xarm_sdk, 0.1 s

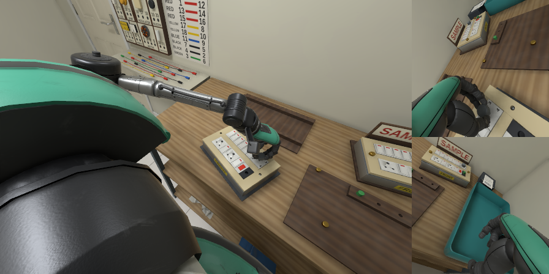R 356 -455 203, -2 1 -100, 100 0 -2, 28, tips 15 17 124, 15 77 125, 6 44 74, -9 40 66, -21 39 60. L 417 166 88, -1 -1 -100, -81 59 0, 17, tips 15 -30 124, 24 -62 125, 6 -62 125, -10 -43 56, -22 -42 51. Base. Head 47 47. Camera 91 58 538, 42 50 -76, 73 -68 -4
right.set_servo_cartesian([356.3, -454.9, 203.3, -178.9, -0.5, 90.2])
right.set_gripper_position(252)
right.move_thumb(14.9, 16.8, 124.3)
right.move_index(14.7, 77.0, 125.3)
right.move_middle(6.1, 43.6, 74.2)
right.move_ring(-9.4, 39.9, 65.8)
right.move_little(-21.1, 38.9, 59.5)
left.set_servo_cartesian([417.3, 166.0, 87.8, 179.9, -0.4, -125.8])
left.set_gripper_position(149)
left.move_thumb(15.3, -30.3, 124.3)
left.move_index(23.8, -61.8, 125.3)
left.move_middle(6.4, -62.4, 125.4)
left.move_ring(-10.1, -43.0, 55.7)
left.move_little(-22.0, -41.9, 50.6)
base.move(0.0, 0.0, 0.0)
head.move(47.1, 47.0)

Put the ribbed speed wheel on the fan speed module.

right.set_servo_cartesian([356.3, -455.0, 203.3, -178.9, -0.5, 90.2])
right.set_gripper_position(255)
right.move_thumb(15.3, 16.6, 124.3)
right.move_index(14.5, 77.2, 125.4)
right.move_middle(6.1, 43.2, 74.1)
right.move_ring(-9.4, 39.9, 65.9)
right.move_little(-20.7, 39.0, 58.9)
left.set_servo_cartesian([416.9, 165.2, 78.4, 179.9, -0.4, -125.9])
left.set_gripper_position(18)
left.move_thumb(16.3, -42.0, 121.1)
left.move_index(22.8, -56.2, 123.6)
left.move_middle(6.2, -57.1, 123.5)
left.move_ring(-10.4, -42.4, 56.0)
left.move_little(-21.2, -41.1, 51.3)
head.move(47.0, 47.0)
